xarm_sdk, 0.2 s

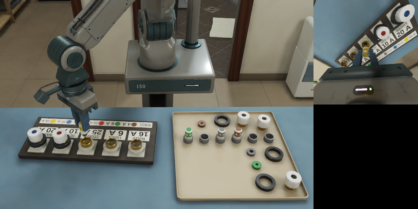R 511 -216 120, 0 0 -100, -67 -74 0, 21. Base. Camera 1145 -11 710, -77 0 -64, 1 100 -1
arm.set_servo_cartesian([511.1, -216.1, 119.6, 179.8, -0.1, -42.2])
arm.set_gripper_position(159)
base.move(0.0, 0.0, 0.0)

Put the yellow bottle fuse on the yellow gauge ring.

arm.set_servo_cartesian([511.1, -216.0, 97.5, 180.2, -0.4, -42.2])
arm.set_gripper_position(0)
